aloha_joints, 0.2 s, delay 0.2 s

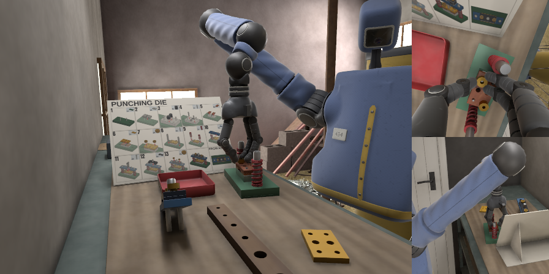R joints 138 28 -115 127 -64 33 8, 565 -67 92, 0 1 -100, -100 1 0, 14, tips 0 -18 174, 15 18 177, -15 17 177. Torso joints 457. Camera 1019 637 281, -43 -89 -15, -90 44 -3
[2.405, 0.488, -2.005, 2.210, -1.119, 0.575, 0.134, 0.09, 0.000, -0.018, 0.174, 0.015, 0.018, 0.177, -0.015, 0.017, 0.177, 0.457]

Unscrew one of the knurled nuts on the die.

[2.388, 0.498, -1.975, 2.211, -1.152, 0.569, 0.701, 0.10, 0.000, -0.019, 0.174, 0.015, 0.020, 0.177, -0.015, 0.018, 0.177, 0.457]
